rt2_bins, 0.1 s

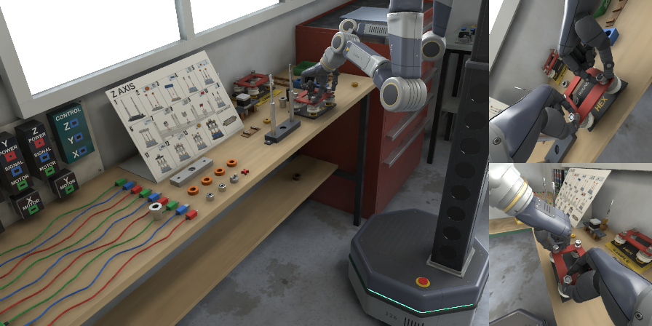R 391 48 80, -38 36 -85, 69 73 0, 6, tips 15 31 125, 16 61 126, 6 43 74, -10 40 66, -21 39 60. L 396 152 81, 7 23 -97, -95 32 0, 7, tips 15 -31 125, 16 -61 126, 6 -44 74, -10 -40 66, -22 -39 60. Base. Camera -336 1414 698, 56 -65 -51, -79 -61 -8

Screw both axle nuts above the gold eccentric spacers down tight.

0 128 128 128 128 128 121 246 128 125 128 128 127 128 128 128 128 128 128 128 128 128 128 128 128 128 128 128 121 246 129 131 127 128 130 128 128 128 128 128 128 128 128 128 128 128 128 128
